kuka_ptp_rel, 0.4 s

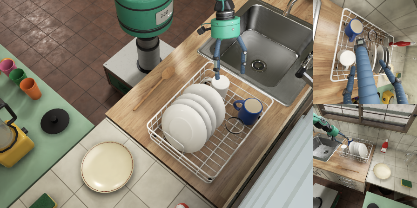R joints 19 5 25 104 -41 17 -44, 722 -305 223, 44 -36 -82, 74 -37 56, 104. Torso joints 158. Camera 965 -937 1075, -36 36 -86, 75 66 -3

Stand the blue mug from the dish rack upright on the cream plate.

PTP_REL {A1 -1.79, A2 5.94, A3 0.75, A4 -5.05, A5 2.13, A6 -7.39, A7 -1.49}
